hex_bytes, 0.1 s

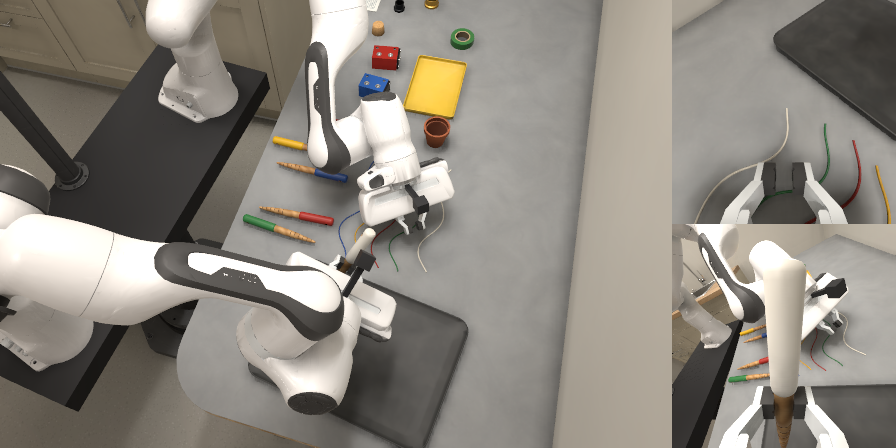R -38 912 420, 16 37 92, 86 40 -31, 15. L 102 1063 578, 25 69 -68, -94 0 -34, 14. Camera 1124, -5 87 48, 100 6 0

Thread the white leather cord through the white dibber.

800800800800800800FFF7FC80482A800800800D47
